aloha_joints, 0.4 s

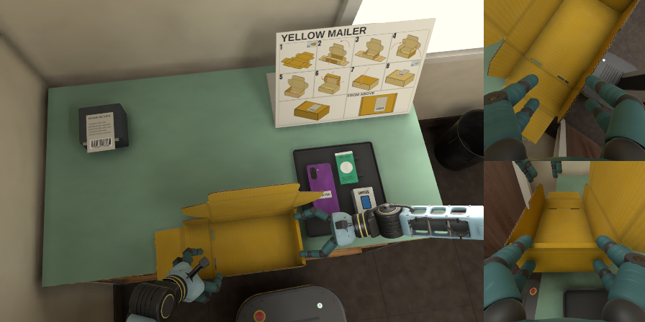R joints 57 44 -112 96 7 21 128, 351 3 67, 4 92 -39, 100 -4 1, 80, tips 20 -48 131, 19 48 131, -19 48 131, -19 -49 130. L joints -50 53 19 132 68 -58 47, 303 266 104, 25 -43 -87, -86 -51 0, 59, tips 18 34 131, 19 -41 131, -19 -44 132, -19 38 131. Torso joints 794. Base. Camera 237 200 1104, 31 -7 -95, -17 -99 1
[-0.875, 0.927, 0.328, 2.311, 1.186, -1.008, 0.818, 0.52, 0.018, 0.034, 0.131, 0.019, -0.041, 0.131, -0.019, -0.044, 0.132, -0.019, 0.038, 0.131, 0.989, 0.764, -1.962, 1.675, 0.117, 0.374, 2.225, 0.71, 0.020, -0.048, 0.131, 0.019, 0.048, 0.131, -0.019, 0.048, 0.131, -0.019, -0.049, 0.130, 0.794, 0.000, 0.000, 0.000]

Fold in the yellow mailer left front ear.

[-0.958, 0.747, 0.479, 2.190, 1.494, -1.222, 0.130, 0.39, 0.018, 0.026, 0.131, 0.019, -0.033, 0.131, -0.019, -0.038, 0.132, -0.019, 0.030, 0.131, 0.981, 0.748, -1.965, 1.652, 0.120, 0.379, 2.230, 0.71, 0.018, -0.047, 0.131, 0.019, 0.047, 0.131, -0.019, 0.047, 0.131, -0.019, -0.048, 0.131, 0.794, 0.000, 0.000, 0.000]
